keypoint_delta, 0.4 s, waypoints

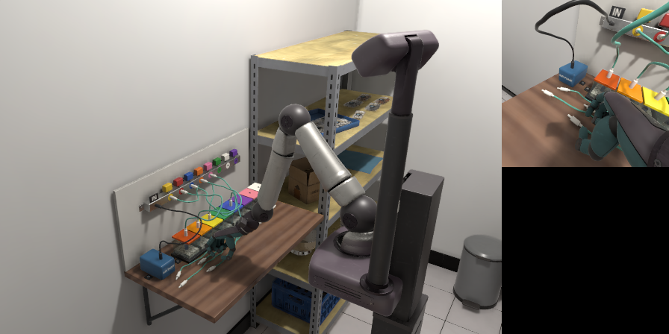R -115 954 1329, -23 91 -34, -91 -9 40, 11, tips 17 28 107, 18 66 108, 6 43 75, -10 40 66, -22 39 59. Base. Camera 1854, 0 41 91, 100 0 0

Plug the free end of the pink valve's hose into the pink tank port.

R507514505487491482487496500t500500500i500500500m500500500r500500500l500500500 B500500500
